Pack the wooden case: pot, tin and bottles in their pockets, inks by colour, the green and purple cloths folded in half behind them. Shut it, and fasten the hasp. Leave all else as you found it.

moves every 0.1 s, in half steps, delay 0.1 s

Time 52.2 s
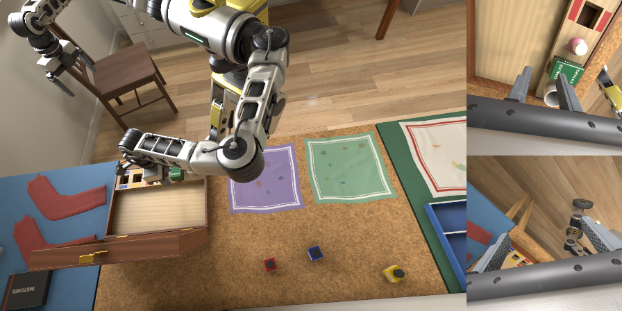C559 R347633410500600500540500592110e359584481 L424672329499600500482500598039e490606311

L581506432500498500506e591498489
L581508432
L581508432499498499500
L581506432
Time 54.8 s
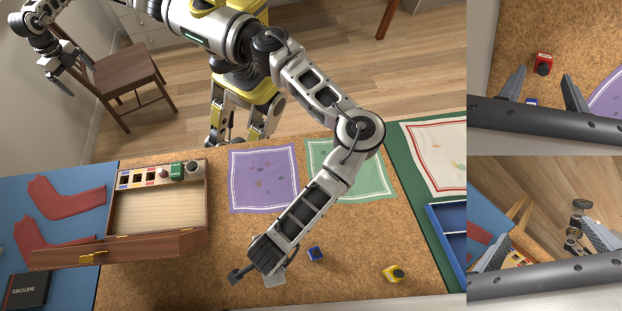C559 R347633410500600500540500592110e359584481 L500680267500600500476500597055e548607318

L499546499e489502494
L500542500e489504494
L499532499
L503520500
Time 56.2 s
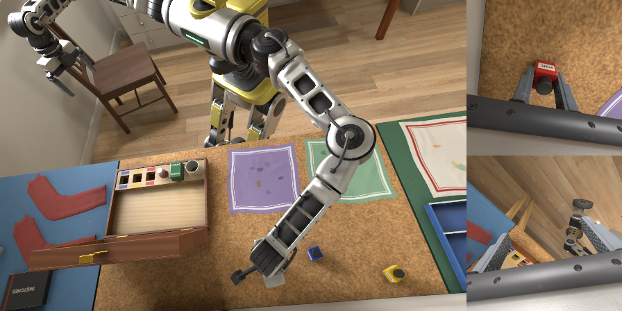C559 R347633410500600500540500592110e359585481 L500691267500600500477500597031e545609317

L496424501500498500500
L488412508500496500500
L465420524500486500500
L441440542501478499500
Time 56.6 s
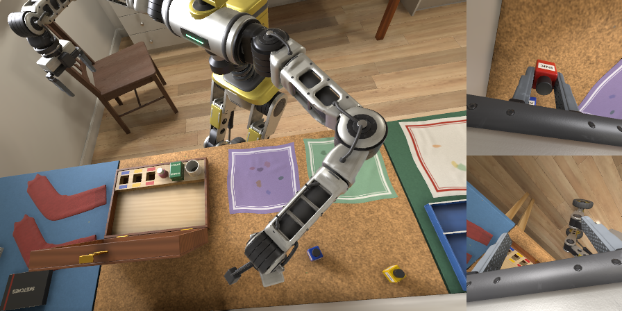C559 R347633410500600500540500592110e359585481 L498675268499600500474500596031e548606318

L425466554501472499500
L415486561500468500500e471492484
L413496562501466501500e462492480
L413498562501466501500
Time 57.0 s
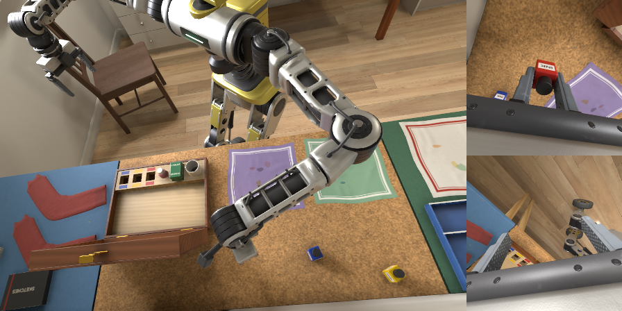C559 R347633410500600500540500592110e359584481 L481668280500600500453500588031e544604316

L413500562501466501500
L413498562500466500500
L415496561500466500500
L415496561501466501500e433496481
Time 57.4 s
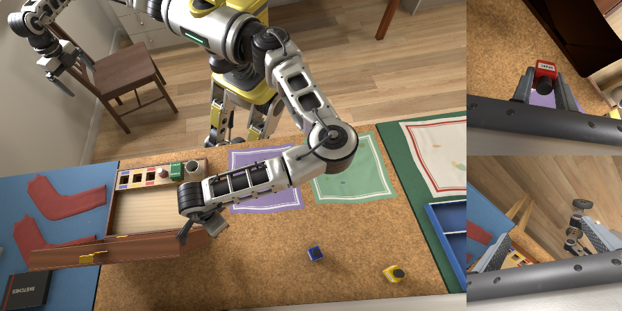C559 R347633410500600500540500592110e359584481 L462668294500600500433500574031e534604312

L413498562501466501500e425494485
L413496562500466500500e420496488
L413498562500466500500e417500493
L415498561501466501500e415502497
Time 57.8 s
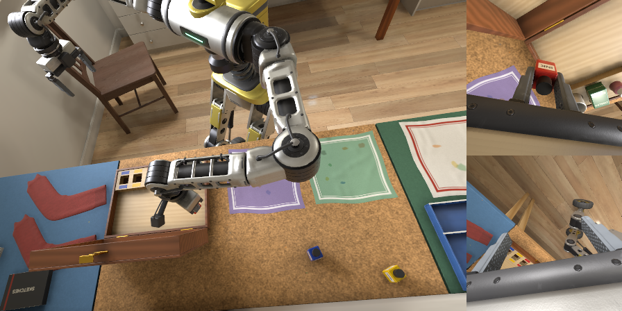C559 R347633410500600500540500592110e359584481 L443667307500600500416500554031e517603308

L415496561501466501500e415500503
L413496562500466500500
L413496562500468500500
L415498561500468500500
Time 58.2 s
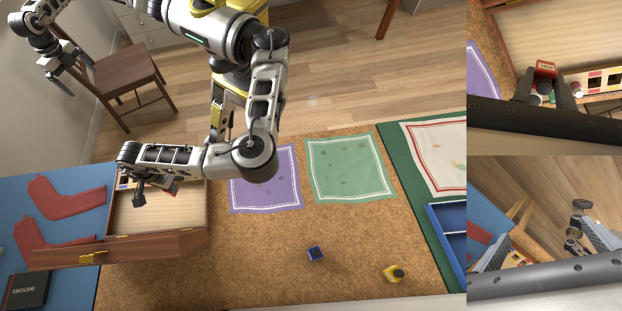C559 R347633410500600500540500592110e359584481 L424666321500600500405500531031e498603309

L415498561500466503500
L415498561500466503500e410496535
L416502560500468500500
L422512557500470500500
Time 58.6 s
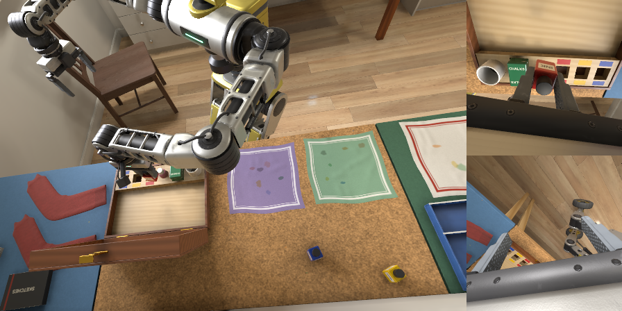C559 R347633410500600500540500592110e359584481 L406666334500600500400500507031e478604315

L443538542500478500500
L467558523500486503500
L487560509
L494546503
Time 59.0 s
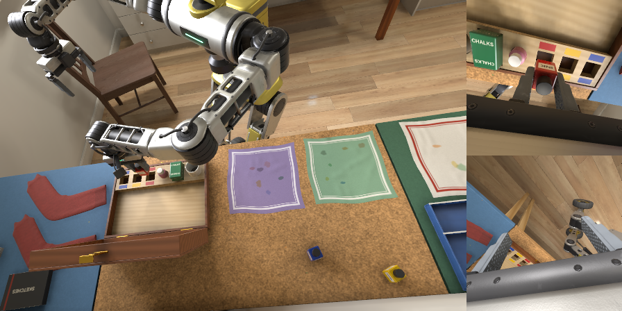C559 R347633410500600500540500592110e359584481 L395675342500600500400500492031e464609324

L499524501
L501508499
L501500499
hold
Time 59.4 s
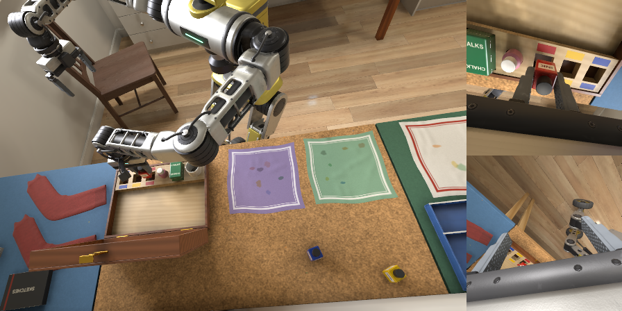C559 R347633410500600500540500592110e359584481 L394680342499600500400499492031e464612324

hold
L503502497
L506508495
L504512496
L501514499
L500514500
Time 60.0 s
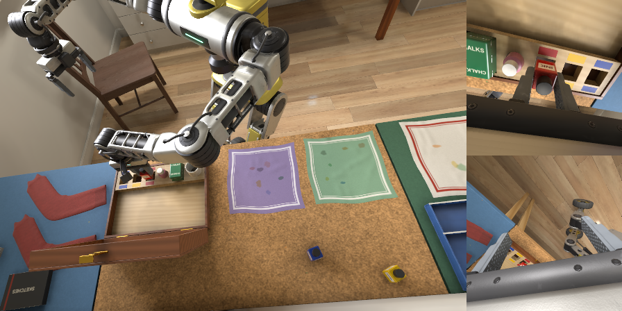C559 R347633410500600500540500592110e359584481 L395681341499600501400499492031e465613324

L500516500
L500516500
L500520500
L499522501e494504505
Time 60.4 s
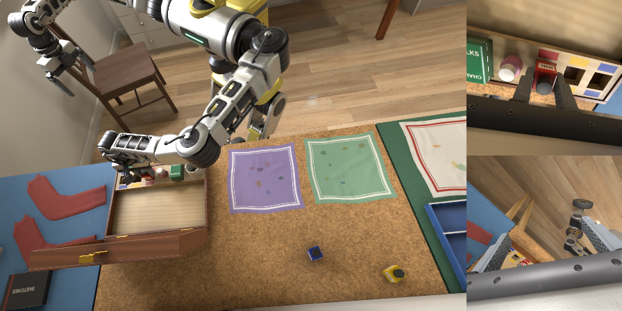C559 R347633410500600500540500592110e359584481 L395685341499600500400499492031e464615324

L500522500
L500512500
hold
hold
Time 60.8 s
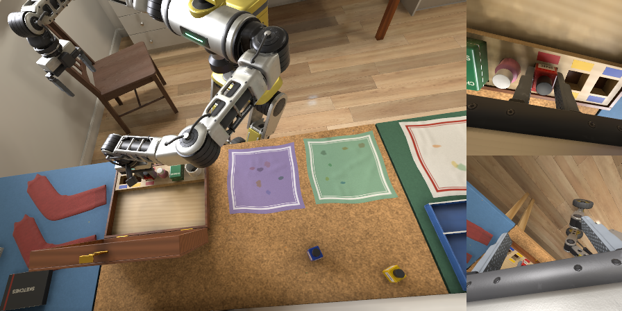C559 R347633410500600500540500592110e359584481 L395689341499600500400499492031e464616325

L500502500500500500510
hold
L500502500
hold
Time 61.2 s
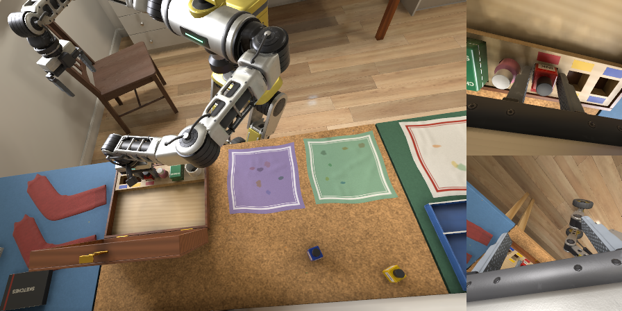C559 R347633410500600500540500592110e359584481 L395689341499600500400499492041e464616325

L500496500
L500478500
L501456499
L504436499
L511430495
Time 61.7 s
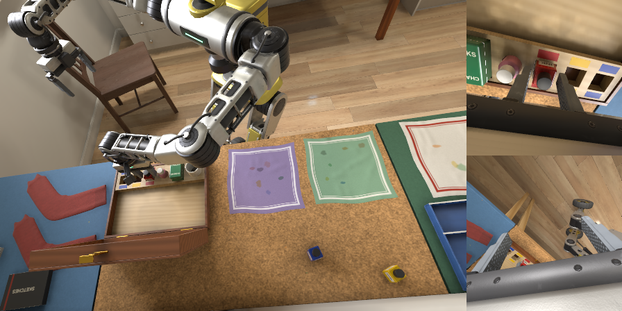C559 R347633410500600500540500592110e359584481 L395684341499600500400499492041e464614324

L539444483499496499500
L567466470497494497500e562472458
L586486463497494500500e579480453
L595498461497494500503e586490457
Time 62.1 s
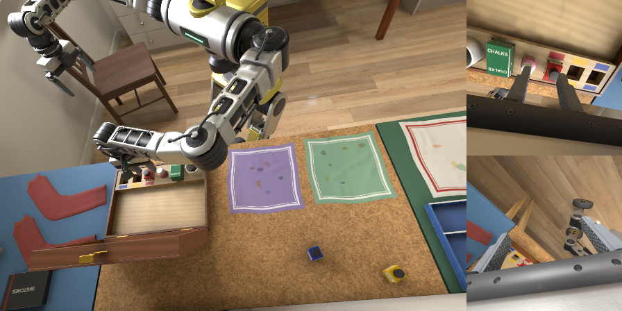C559 R347633410500600500540500592110e359584481 L403672338500600499401499490041e472607318

L599504459496494498500e592494463
L599506459496494498500e593490470
L598506458497494497500
L596502459497494497500
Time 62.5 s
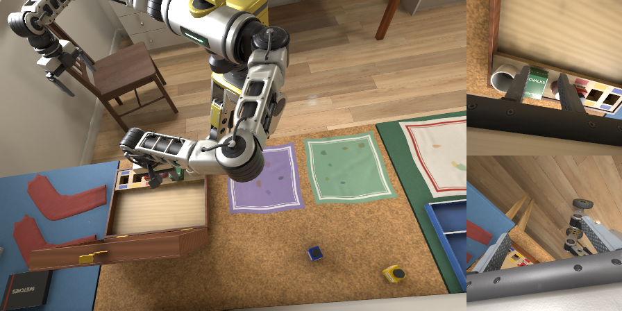C559 R347633410500600500540500592110e359584481 L425673329499600496401499486044e493605310

L598504458496494498500
L598504458496494498500
L599504459497494497500
L599504459497494497503
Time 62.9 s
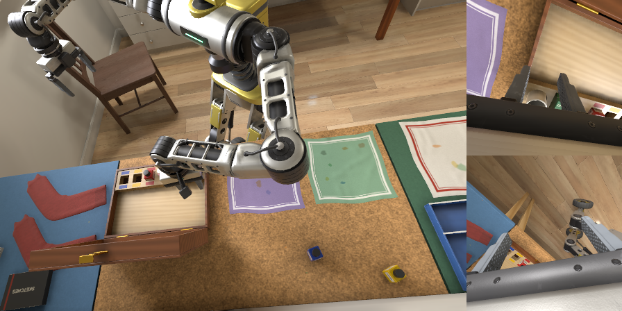C559 R347633410500600500540500592110e359584481 L446673320500600493402499481044e515605308

L598504458496494498500
L596504459496494498500e598494529
L596504459496494498500e591494535
L596504459496494498500e589498542
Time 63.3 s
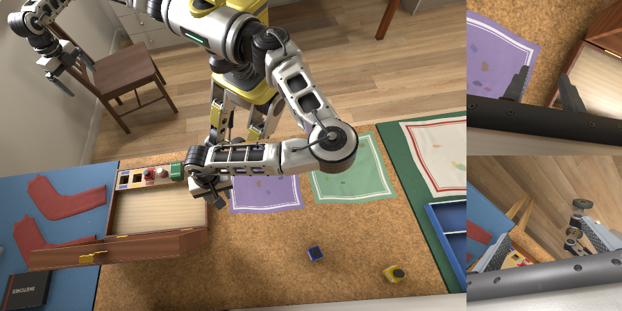C559 R347633410500600500540500592110e359584481 L467674311502600491403499477047e537604313

L599504459496494498500
L598504458496494498500
L599504459497492497500
L598504458496492496503
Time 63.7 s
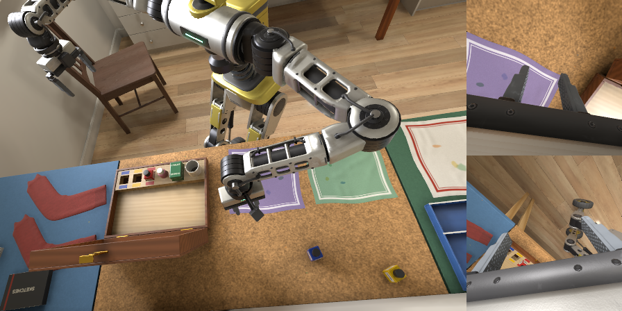C559 R347633410500600500540500592110e359584481 L489675302502599488404499472047e556604324

L598504458494494497500
L598504458496494498500
L599502459496494498500
L597502461496494498500
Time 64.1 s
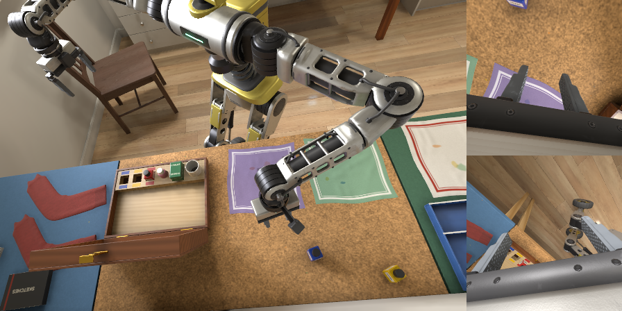C559 R347633410500600500540500592110e359584481 L510676293505599485405500467050e568604336

L597504461496494498500e527504543
L596504459496492498500e521506537
L598504458496492498500e516506532
L598502458496494498503e513504526
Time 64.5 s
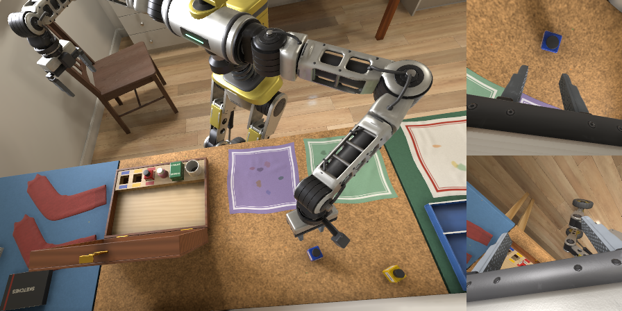C559 R347633410500600500540500592110e359585481 L531676284506598483407499463050e575605346

L599504459497494497500
L597504461496494496500
L598504458494494497500
L598502458496494498500
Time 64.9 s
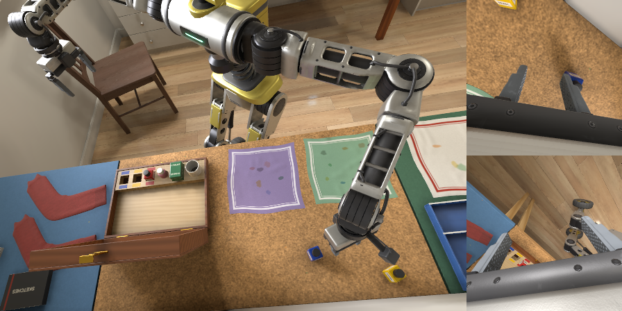C559 R347633410500600500540500592110e359584481 L553677275509598481409500459053e577605350

L595502461496494498500
L587504465496494498500e493506487
L567502472497496497500e492508486
L544500480497496497500
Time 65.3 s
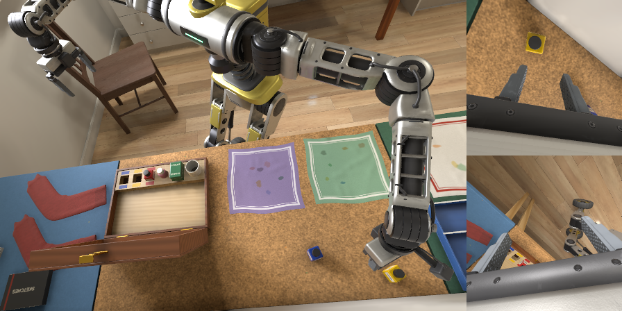C559 R347633410500600500540500592110e359584481 L574678267510597478411499455053e576605348

L523500489
hold
hold
hold
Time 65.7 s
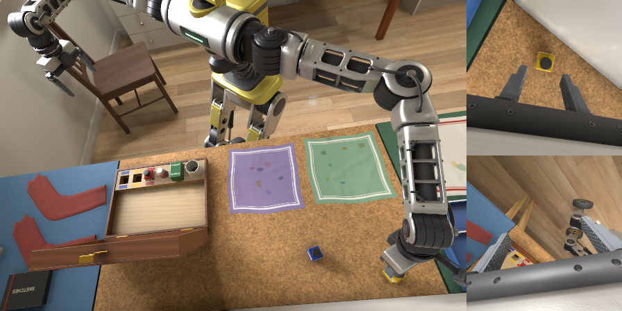C559 R347633410500600500540500592110e359584481 L580678264512597477412500453053e575606346

L502516496
L505532490
L506542486500502500500
L506544486
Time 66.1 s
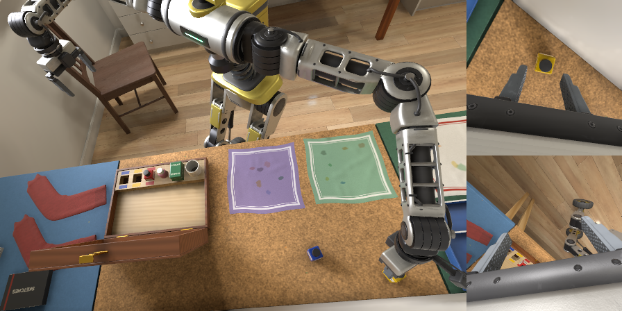C559 R347633410500600500540500592110e359584481 L580681263512597478412500453053e574606344

L506538486
L506530489
L503518494
hold
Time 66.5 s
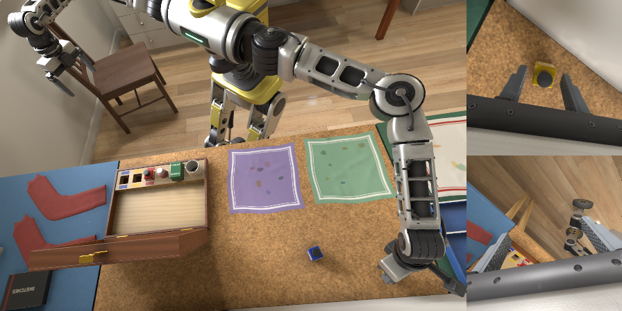C559 R347633410500600500540500592110e359584481 L582690260512597477411500454053e570606338

hold
L500498500500500500469
hold
L500500500
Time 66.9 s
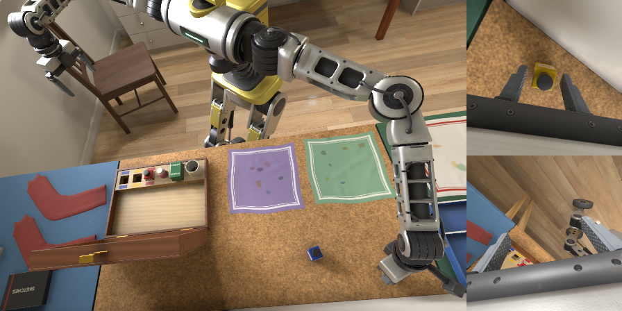C559 R347633410500600500540500592110e359584481 L582691260512597477411500454041e570606337

hold
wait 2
L497480506
L494456511
L490430518
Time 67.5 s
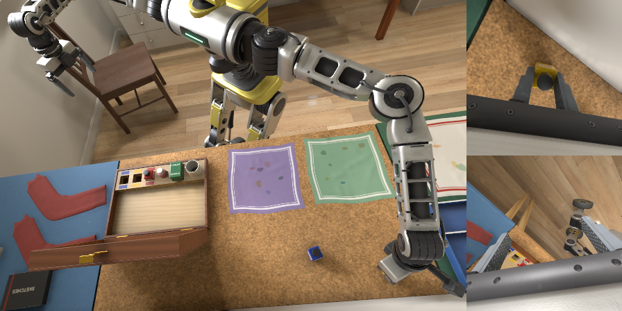C559 R347633410500600500540500592110e359584481 L581689261512597477411500454031e570606339

L479414522500502500500
L459420530500510500500e527502546
L435438536500518500500e523502545
L414462537500524500500e515500530
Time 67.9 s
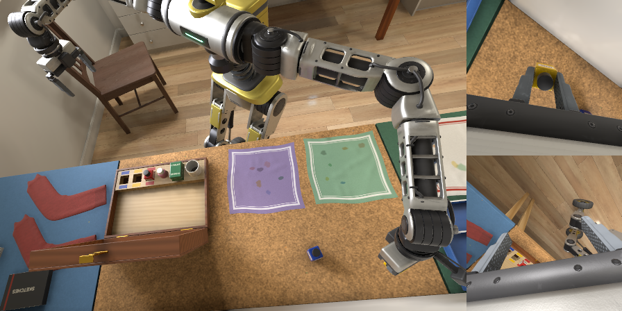C559 R347633410500600500540500592110e359584481 L576673266511597477410500457031e577606349

L401484538501528501500e509500522
L398498538501528501500e505498511
L398500538501528501500e501502504
L396500538501530501500
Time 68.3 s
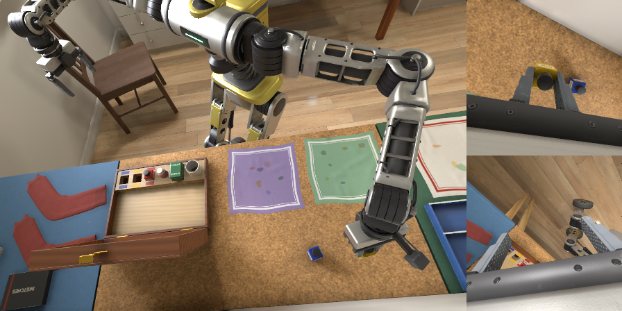C559 R347633410500600500540500592110e359584481 L557667274507596475403500475031e579605354

L396498538501530501500
L397500539501530501500
L398498538500530500500
L398498538500530500500
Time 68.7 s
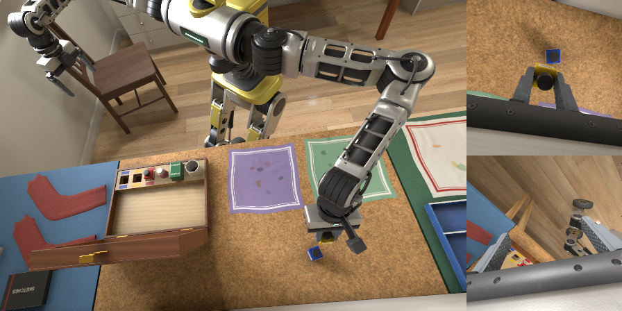C559 R347633410500600500540500592110e359584481 L534667282501597474400500497031e578605352

L398498538501528501500e479504463
L398500538501528501500
L398498538500528500500
L400498539500530500500
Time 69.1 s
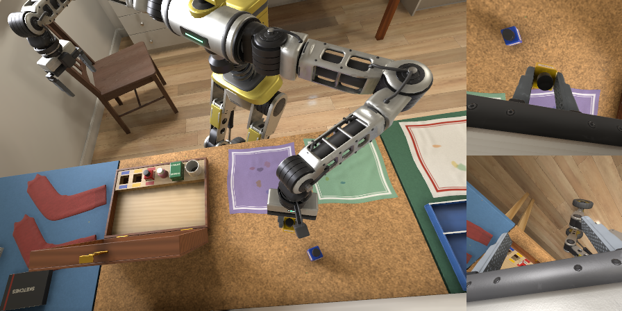C559 R347633410500600500540500592110e359584481 L512667290495597475402500518031e574605344

L401498538501530501500
L401498538501528501500
L400498539500528500500
L400498539500530500500
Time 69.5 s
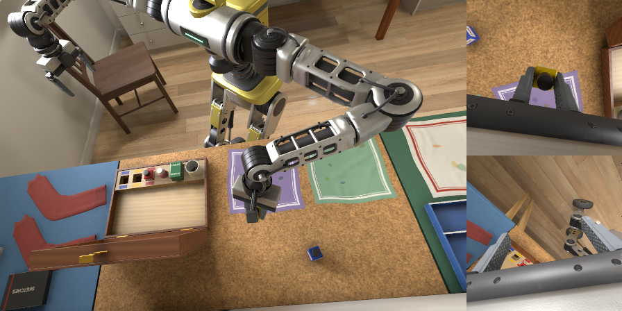C559 R347633410500600500540500592110e359584481 L490666298490597477408500539031e564604331

L398498538499530501500
L398498538500528503500e417494444
L400498539501528501500e413492448
L400496539500530500500e405494457
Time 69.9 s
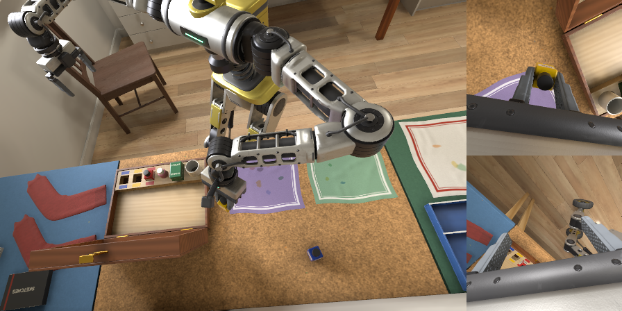C559 R347633410500600500540500592110e359584481 L468666307485597479419500558031e548604318

L401498538500530500500e405498463
L401496538500528500500e399496471
L400498539500528503500e399494480
L400498539500530503500e403496487
